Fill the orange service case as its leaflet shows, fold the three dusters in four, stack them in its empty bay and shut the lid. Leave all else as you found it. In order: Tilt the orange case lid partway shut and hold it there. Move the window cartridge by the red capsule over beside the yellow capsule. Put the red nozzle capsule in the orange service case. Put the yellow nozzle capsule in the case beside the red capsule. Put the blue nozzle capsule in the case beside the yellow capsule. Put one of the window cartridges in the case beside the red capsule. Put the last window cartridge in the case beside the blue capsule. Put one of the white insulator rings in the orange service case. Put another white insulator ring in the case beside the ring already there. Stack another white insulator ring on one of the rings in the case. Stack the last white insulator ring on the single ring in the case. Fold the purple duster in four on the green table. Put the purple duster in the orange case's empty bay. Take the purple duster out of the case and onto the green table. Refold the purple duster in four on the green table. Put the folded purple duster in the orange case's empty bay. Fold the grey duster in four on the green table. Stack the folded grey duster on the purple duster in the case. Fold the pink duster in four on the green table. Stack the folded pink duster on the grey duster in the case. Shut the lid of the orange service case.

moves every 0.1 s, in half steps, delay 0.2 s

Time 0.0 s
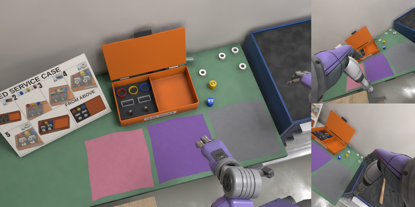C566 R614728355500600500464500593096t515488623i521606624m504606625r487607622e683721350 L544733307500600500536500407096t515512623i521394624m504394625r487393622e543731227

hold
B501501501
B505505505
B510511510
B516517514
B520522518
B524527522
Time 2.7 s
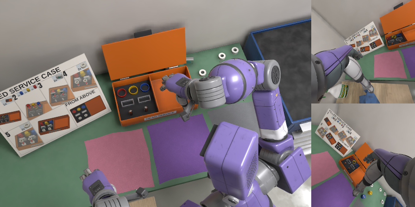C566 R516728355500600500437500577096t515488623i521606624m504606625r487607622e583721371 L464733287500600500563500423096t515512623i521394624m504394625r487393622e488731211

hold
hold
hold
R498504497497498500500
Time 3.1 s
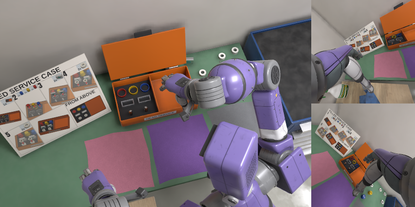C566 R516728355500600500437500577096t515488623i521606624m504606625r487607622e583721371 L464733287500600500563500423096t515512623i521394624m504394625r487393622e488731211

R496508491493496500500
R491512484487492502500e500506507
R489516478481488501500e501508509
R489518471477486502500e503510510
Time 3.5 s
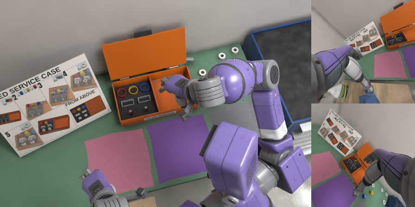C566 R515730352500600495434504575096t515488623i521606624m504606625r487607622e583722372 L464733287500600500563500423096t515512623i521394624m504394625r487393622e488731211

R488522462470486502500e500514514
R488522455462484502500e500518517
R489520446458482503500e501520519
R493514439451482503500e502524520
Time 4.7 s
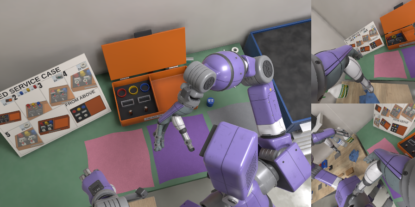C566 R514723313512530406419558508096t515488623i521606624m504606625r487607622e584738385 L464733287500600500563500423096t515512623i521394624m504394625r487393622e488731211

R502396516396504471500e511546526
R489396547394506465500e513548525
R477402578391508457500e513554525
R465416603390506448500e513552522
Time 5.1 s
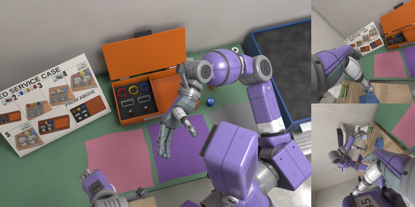C566 R514699315508458410431563464096t515488623i521606624m504606625r487607622e586747390 L464733287500600500563500423096t515512623i521394624m504394625r487393622e488731211

R456434622387504438500e514550520
R450460631384498426500e517548517
R452484630377486413500e522548517
R465506613379474412500e526536513
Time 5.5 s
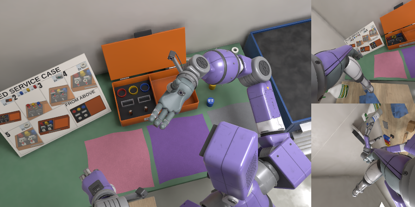C566 R504683342474409470454540421096t515488623i521606624m504606625r487607622e590757394 L464733287500600500563500423096t515512623i521394624m504394625r487393622e488731211

R481522604380472413500
R497538610389484419500
R513554626403502429500e559512507
R524570635419516437500e567510504
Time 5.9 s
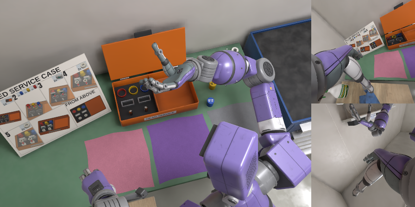C566 R498688368423444531476481405096t515488623i521606624m504606625r487607622e598762397 L464733287500600500563500423096t515512623i521394624m504394625r487393622e488731210

R535588637425522438500e567510501
R551596621430524442500e565508498
R567602602431526444500e565508495
R579602577436524447500e563506492
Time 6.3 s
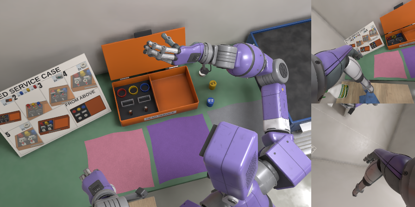C566 R507712399420515558444447436096t515488623i521606624m504606625r487607622e612765397 L464733288500600500563500423096t515512623i521394624m504394625r487393622e488731211

R588600558438522451500e559506490
R595596541442520453500e555502488
R601588524443520454500e554504486
R602578509448518458500e548502485
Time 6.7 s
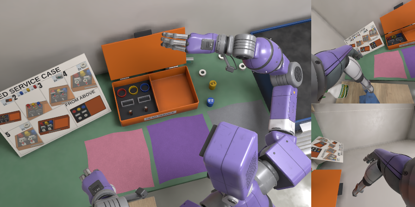C566 R524732410440560553421449467096t515488623i521606624m504606625r487607622e625766395 L464733287500600500563500423096t515512623i521394624m504394625r487393622e488731211

R600572500452516460500e546504485
R597560492456514462500e538500485
R594554485460512464500e534500486
R587544480465512468500e528502488
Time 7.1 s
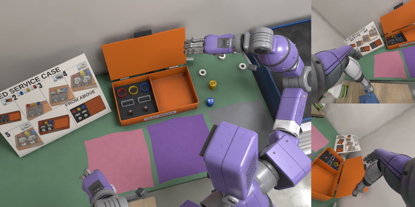C566 R547749409466589532406467493096t515488623i521606624m504606625r487607622e635767391 L464733287500600500563500423096t515512623i521394624m504394625r487393622e488731211

R581536479470510472500
R572528481474508474500
R562522481477508477500
R552518483482506481500
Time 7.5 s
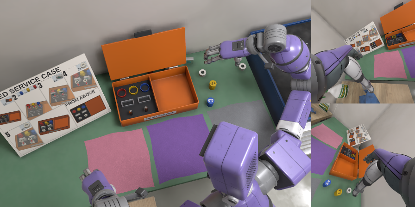C566 R567758403489599510401488507096t515488623i521606624m504606625r487607622e642768388 L464733287500600500563500423096t515512623i521394624m504394625r487393622e488731211

R541512486487504485500
R532508490489502488500
R521506492493502493500
R510504497
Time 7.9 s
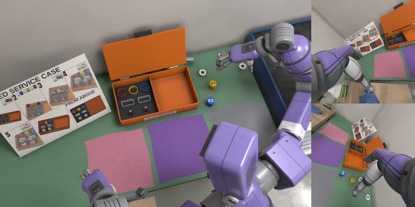C566 R575760400498600502401498510096t515488623i521606624m504606625r487607622e645768386 L464733287500600500563500423096t515512623i521394624m504394625r487393622e488731210

R504500499499500498500
R500500500
hold
hold
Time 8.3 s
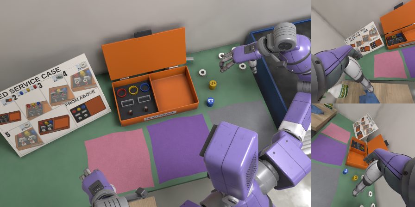C566 R577760399500600500401500510096t515488623i521606624m504606625r487607622e646768386 L464733287500600500563500423096t515512623i521394624m504394625r487393622e488731210

hold
L496500498503498500500
L489500495506496501500
L480500492510494500500e499514488
L472502488514494500500e500520483
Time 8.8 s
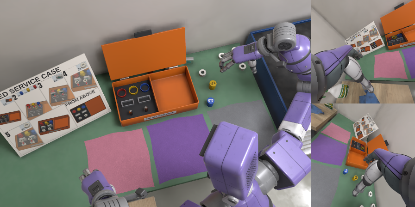C566 R576760399500600500401500510096t515488623i521606624m504606625r487607622e646768386 L463733287499600502564502424096t515512623i521394624m504394625r487393622e487732210

L462502485517490500500e498530480
L455504481521488502500e494538477
L447506481526488502500e491544477
L441510483528488502500e488552476
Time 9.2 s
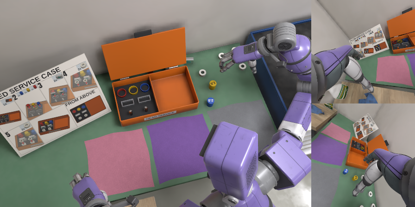C566 R576761399500600500401500510096t515488623i521606624m504606625r487607622e646768386 L455734285499599514569511429096t515512623i521394624m504394625r487393622e487738206

L438514488530488501500e483558480
L435516495533488501500e480560485
L435516502533490501500e475560493
L438516512531492502500e471562501
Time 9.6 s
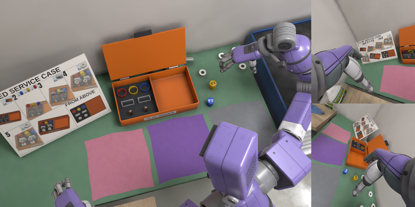C566 R576760399500600500401500510096t515488623i521606624m504606625r487607622e646768386 L442736283496593536575526439096t515512623i521394624m504394625r487393622e483750202

L440516526531496505500
L446512541529498506500e462556519
L455506554529502509500e460552526
L464500567527504510500e458542534
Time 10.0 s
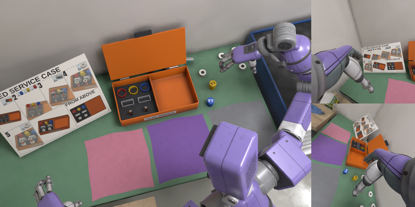C566 R576760399500600500401500510096t515488623i521606624m504606625r487607622e646768386 L428739290493581558576542450096t515512623i521394624m504394625r487393622e476763204

L476490581526508513500e457532540
L490482590523510515500e459524549
L503478601520512518500e457516557
L520506625506518513500
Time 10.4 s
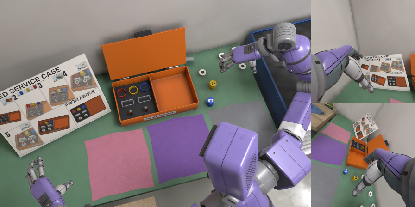C566 R576760399500600500401500510096t515488623i521606624m504606625r487607622e646768386 L424736306490570571569556455096t515512623i521394624m504394625r487393622e467771212

L540538646490526510500
L557554650481528511500
L569550640479526515500e467486589
L575546623477524519500
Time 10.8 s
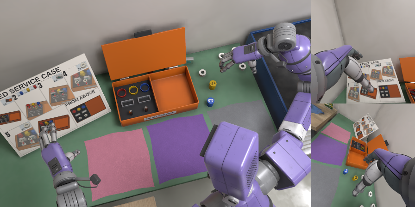C566 R576761400500600500401500510096t515488623i521606624m504606625r487607622e646768386 L432742334496572570555560442096t515512623i521394624m504394625r487393622e456776235

L570538600479520519500
L567538588481518518500
Re499500498 L559536573482516520500e512398506
L552530559484514519500e516388491
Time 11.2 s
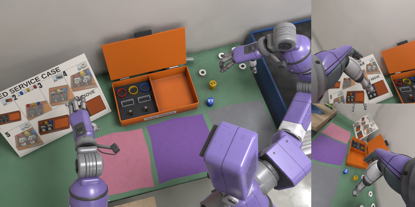C566 R576760400500600500401500510096t515488623i521606624m504606625r487607622e646768386 L449752359495582557534555424096t515512623i521394624m504394625r487393622e452773252

L540530543486510518500e516410498
Re502498499 L533532536488508514500e510452517
L522516524493506510500e504478517
L512510514
